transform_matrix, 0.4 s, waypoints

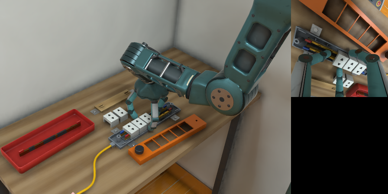R 400 -4 27, -1 4 -100, -3 100 4, 58, tips 0 -35 152, 32 19 153, -35 20 152. Base. Camera -174 577 733, 57 -56 -61, -67 -74 5
matrix: -0.999 -0.032 -0.005 0.400 -0.033 0.999 0.043 -0.004 0.004 0.043 -0.999 0.027; gripper: 0.058; thumb: 0.000 -0.035 0.152; index: 0.032 0.019 0.153; middle: -0.035 0.020 0.152
base: 0.000 0.000 0.000

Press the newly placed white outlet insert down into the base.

matrix: -0.999 -0.041 0.000 0.400 -0.041 0.998 0.039 -0.004 -0.002 0.039 -0.999 0.046; thumb: 0.000 -0.036 0.152; middle: -0.032 0.018 0.152
